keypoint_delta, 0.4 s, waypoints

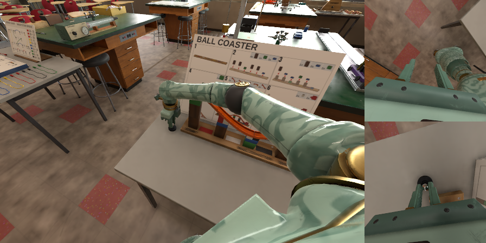R -54 532 492, 0 100 1, 43 -1 90, 17. L -463 249 67, 0 100 0, 100 0 7, 50. Base. Head -29 46. Camera 1328, 0 72 69, 100 0 0

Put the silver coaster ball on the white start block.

R508353501505499508497500490 L500500500
